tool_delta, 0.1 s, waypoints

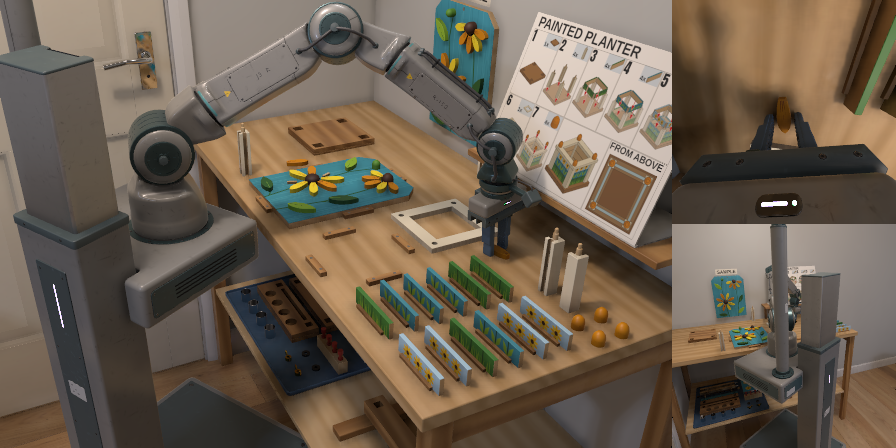R 307 725 1239, 7 100 5, -80 9 -59, 29. Base. Camera 739, 0 48 88, 100 1 0

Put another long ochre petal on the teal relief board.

R500500500500500499471 B500500500
